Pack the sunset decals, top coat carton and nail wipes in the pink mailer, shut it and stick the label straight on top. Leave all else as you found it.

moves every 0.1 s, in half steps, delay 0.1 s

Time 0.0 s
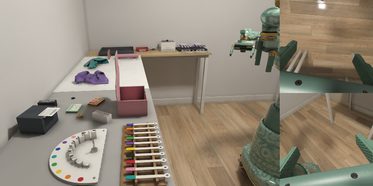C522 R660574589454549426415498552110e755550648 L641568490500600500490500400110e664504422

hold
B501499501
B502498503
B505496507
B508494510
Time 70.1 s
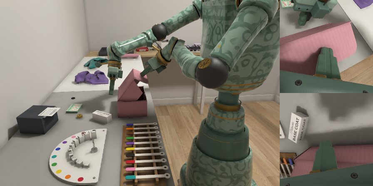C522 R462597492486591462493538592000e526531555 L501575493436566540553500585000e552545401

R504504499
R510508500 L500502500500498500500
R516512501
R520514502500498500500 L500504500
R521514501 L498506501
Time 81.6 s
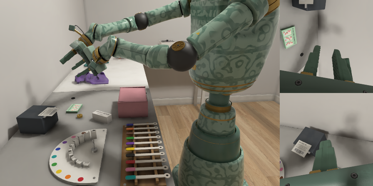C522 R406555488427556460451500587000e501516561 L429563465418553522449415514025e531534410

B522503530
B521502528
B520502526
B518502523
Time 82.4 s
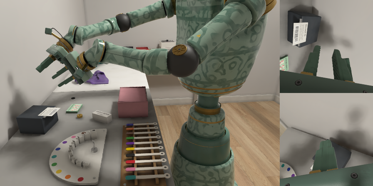C522 R395555457434556450440500580000e477516540 L420563437416553511447415507025e529534396

hold
hold
hold
hold
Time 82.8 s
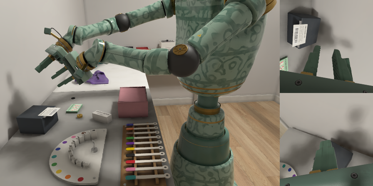C522 R395555456434556450440500580000e476516540 L420563437416553510447415507025e529534396

hold
R500506500 L500506500
R501520502e496520501 L500520500e501526502
R502538499e494538505 L500538500e500550500
R500554500e489552506 L500554500e500564500
R497554500e491550505 L500552500e499560498
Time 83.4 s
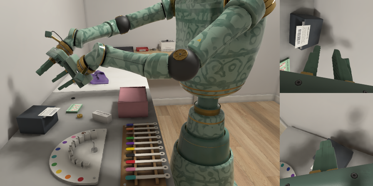C522 R395559457434556450440500580000e476520540 L420568437416553510447415507025e529539396

R501548502500500500500e491548507 L503548500e499556498
R501540502e491544507 L502540499500500500500e498552497
R501538502e489544509 L500538500e498552497
R500538500e489544509 L500538500e496552495
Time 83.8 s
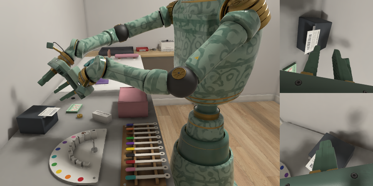C522 R395570457434556450440500580000e474531542 L420578437416553510447415507025e529551396

R502536499e487544510 L502538499e496554495
R503526500e486538511 L503528500e495552494
R503512500e489524511 Le496538495
hold
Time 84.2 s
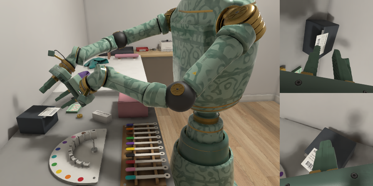C522 R395578457434556450440500580000e471539544 L420586437416554510447416507025e528562395

hold
hold
hold
R496512498 L496510501500500503500
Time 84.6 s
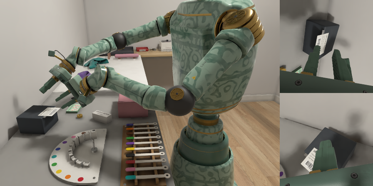C522 R395577456434556450440500580000e471540544 L420586437416553510447415507025e528564395

R494522495 L490520503501500504500
R487538490 L480536503501498507500
R482550486 L471546505502498509500
R479556486 L468546505501498507500
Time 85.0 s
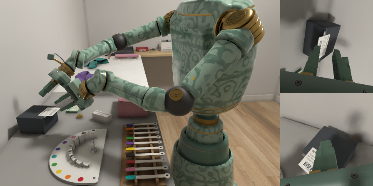C522 R393583455434556450440500580000e471543539 L417592438414550510450413506025e528566399

R483554488498502501500 L466538506501498507500
R488544491 L468524505
R492534496 L471514505
R496522498500500500500 L478504502
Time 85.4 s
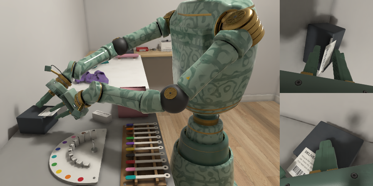C522 R389593453433556450440500580000e473546533 L411599438412547510453412505025e525566404

R500514500 L486502501
hold
R501512502
L500502500
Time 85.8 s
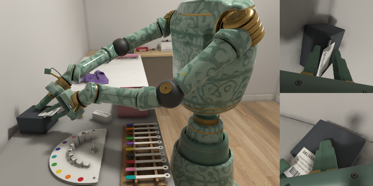C522 R389595452433555450440500580000e474546531 L408599439412547510454411505025e522564407

L500502500500500500495
hold
L499500498500500500495
L499500498500500500495
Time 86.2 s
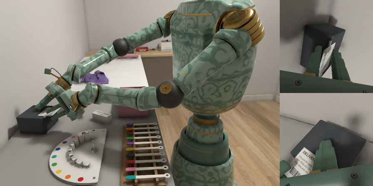C522 R389595452433554450440500580000e474547531 L408599439412547510454412505018e522564407

L500500500500500500495
L498500501500500500495
L498500501500500500496
L497500500500500500497
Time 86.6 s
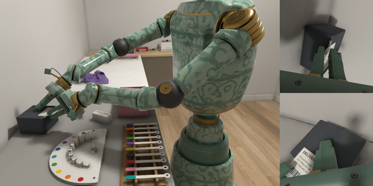C522 R389595452433554450440500580000e474547531 L408599439412546510454411505008e522564407

L500500500
L500500500500500500497
hold
hold
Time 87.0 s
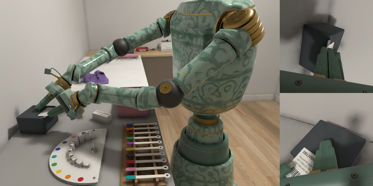C522 R389595452433554450440500580000e474547531 L407599439412546510454411505000e522564407

L502504499494500499500
L500502500483500501500
L500500500473500501500
L501498502471500502500
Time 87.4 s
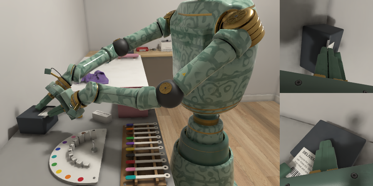C522 R389595452433554450440500580000e474547531 L408598439411546505455412514000e522564409

L501498502474498502500
L501498502478498502500
L501496502484500499500
L500496503487500500500
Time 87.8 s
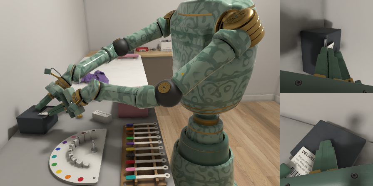C522 R389595452433554450440500580000e474547531 L408598439411545498456414527000e522564410

L500494503490500500500
L500492503491500502500
L501490504491500502500
L501488504494500502500
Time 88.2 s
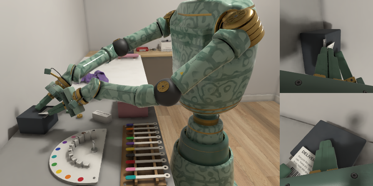C522 R388595452433554450440500580000e474547531 L408597439411545494456417534000e521564411

L499486506497500502500
L499484506
L499480508
L499476508505502504500
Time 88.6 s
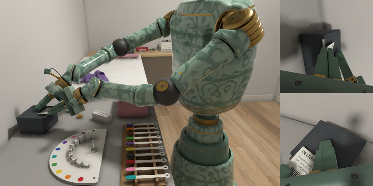C522 R389595452433555450440500580000e474547531 L408594440410544493457417535000e521563412

L497492502508500501500
L497490500514500499500
L500486500522500498500
L500482500528500496500
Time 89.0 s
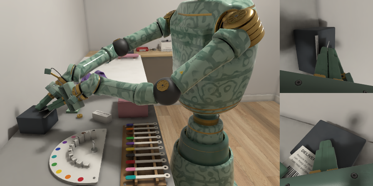C522 R389595452433554450440500580000e474547531 L407592441411545497456415529000e521563411

R501506504 L504482499528502496500
R501496504 L508482497523502497500
R504478505 L523482497518502494500
R510452503502498496500 L542476502517502489500
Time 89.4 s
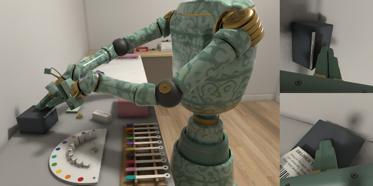C522 R389594453433556450440500580000e473546532 L409588441412547506454412512000e522563405

R524440512504494492500 L569480514514504482500
R547442522507488487500 L589492530506508472500
R571456536509482485500 L600498541499504470500
R591466546511476484500 L605498550496498472500
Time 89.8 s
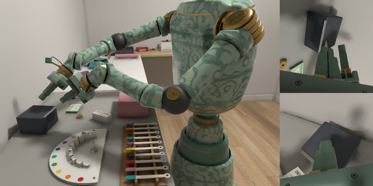C522 R395583455440561449436501577000e471541540 L423585444420558512442419509000e526565400

R601474551509472485500 L605492553496488485500
R603476551506468488500 L599484549500478503500
R603476551504468492500 L594480546502472519500
R603476551503470498500 L588482545502476526500e549554538
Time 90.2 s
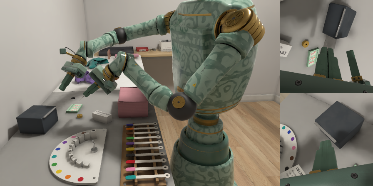C522 R418577467458568441420503561000e472534564 L446583456420561502439420502000e535576405

R603476551501472502500 L576488539501482524500e543542530
R603474551500476503500 L555494528501490517500
R598474551500482503500 L534498517499496508500
R594476549501488502500 L515500509
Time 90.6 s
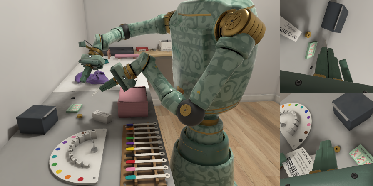C522 R438572477466568435412501547000e479530582 L458581462413550495450413497000e542582409

R579482540501490502500
R558486529
R534492517
hold
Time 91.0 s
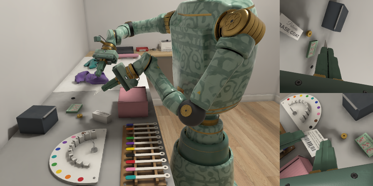C522 R450569483468568434410500543000e484529589 L459581462413550495450413497000e542582410

R506500501
hold
hold
B496499500
B486497500
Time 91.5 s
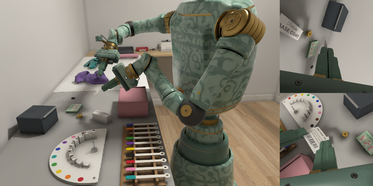C522 R451569484468568434410500543000e485528590 L458581462413550495450413497000e542582410

B471493499
B457489499
B447487498
B443486498
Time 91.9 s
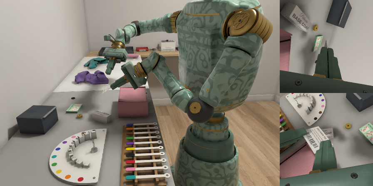C522 R465569493468568434410500543000e500528600 L473581472413550495450413497000e556582419

B444487498
L502500499 B451488499
B462491499
B477494499
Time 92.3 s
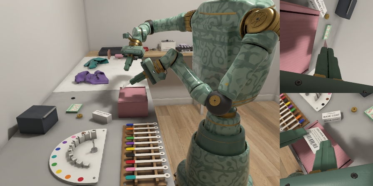C522 R482568504468568434410500544000e515528609 L490581482413550496450413498000e571582428

hold
hold
hold
hold
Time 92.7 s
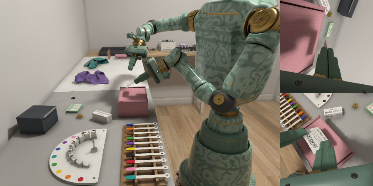C522 R485569506468568434410500544000e520528612 L492581484413550496450413498000e576582431

hold
hold
hold
R500504497 L502506499
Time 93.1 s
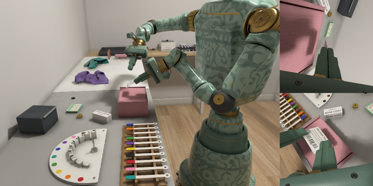C522 R485569506468568434410500544000e520528612 L492581484413550496450413498000e575582431

R502510493 L502514499498500501500
R501520489 L502528496500500503500
R501528484 L501538494498500504500
R501534482 L502542493
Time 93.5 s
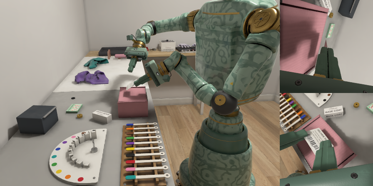C522 R485572504468568434410500544000e519530611 L493585484413549495451413498000e577583430

R502536480 L502538496
R501536482500502500500 L502532496499500493500
R501536482 L503528498501500484500
R501536482 L504522499500500474500
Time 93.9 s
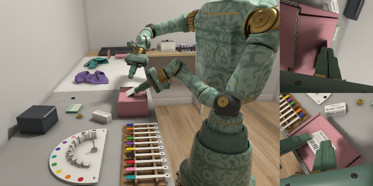C522 R485579500467568434410500545000e518534607 L493593483414551495449414499000e579583427

R504534482 L503520500500500467500
R502534486 L503516500500500464500
R502532486 L503514500501500466500
R501530489 L503510500499500473500
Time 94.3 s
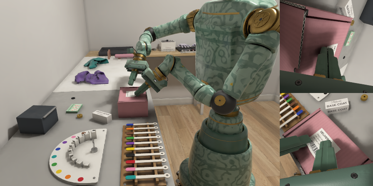C522 R485588496467568435411500545000e517540602 L493597483429571495429429498000e576583434

R503528490 L503510500501500482500
R502528493 L501510502500500490500
R502524493
R502520496
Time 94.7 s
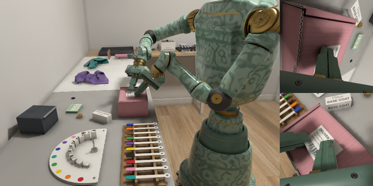C522 R486593495467568435411500545000e517543601 L494597483435576495424435498000e575583437

R500512497 L503510500500500497507
R500510500 L501508502
L500508500500500497510
L500506500
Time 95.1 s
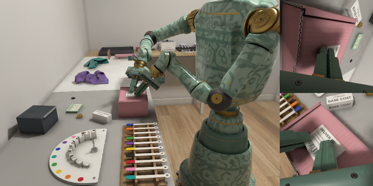C522 R486594494467567434410500545000e517545600 L493596483435576495424435498008e575583437

L500506500499500496505
L507504499e500500497
L516504501
L526504500
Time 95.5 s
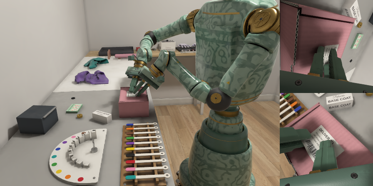C522 R486594494467567434410500544000e517545600 L494596483436576495424435498012e574583437

L526504500
L522504498
L514504499
L509502498
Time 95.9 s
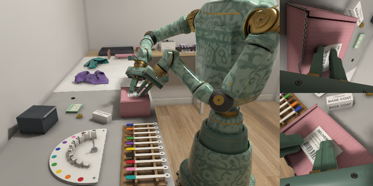C522 R486594494467567434410500545000e517545600 L498596483436577495423436498012e577584437

L504502499500500500500
hold
hold
L502502496497508500503
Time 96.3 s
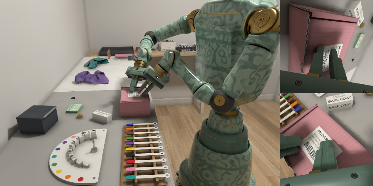C522 R486594494467567434410500545000e517545600 L499596483436576495424435498013e577585437

R501510502503498498500 L503502490496518501496
R503510500 L505502481494532502500
R504508499502496499500 L508498474492542503497
R506508501 L508498471491548505500
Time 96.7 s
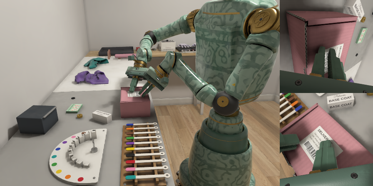C522 R486594494468567433410500543000e517544600 L500596479435576506426435516000e578582425

R504508502 L508500474492548506500
L506506478494540505500
L503512485497528502500
L502516493498514501500
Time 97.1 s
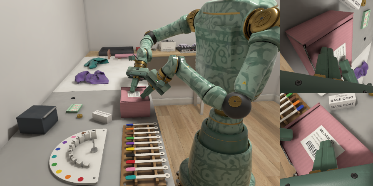C522 R487594494469567433409500542000e517544600 L501597475436574520435434537000e580577413

R500508500 L502516496
R502508496 L502516496
R503508490
R499508486
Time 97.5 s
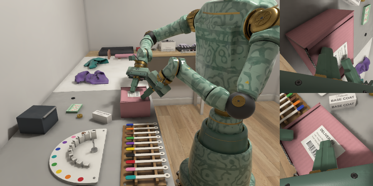C522 R487594493469567433409500542000e517544600 L501597475435573523438433540000e581576410

R492508483
R485506494
R483506508
R486508524
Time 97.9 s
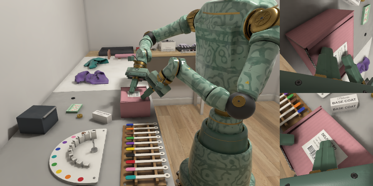C522 R486594491469567433409500542000e516545598 L501597475435573523438432539000e581576410

R496508528
R512508526
R525508519
R533508510
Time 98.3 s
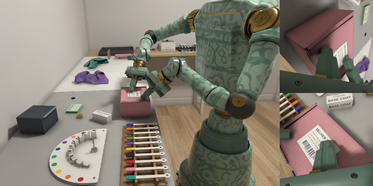C522 R486594496469567433409500542000e517543601 L501597475435573523438432540000e581576409

R536508500
R530508489
R521508478
R511508466
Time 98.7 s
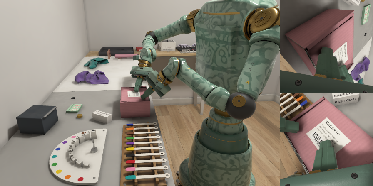C522 R493595495469567433409500542000e519545603 L501597475435573523438432540000e581576409

R505506461
R501506459
R496506462
R487506470
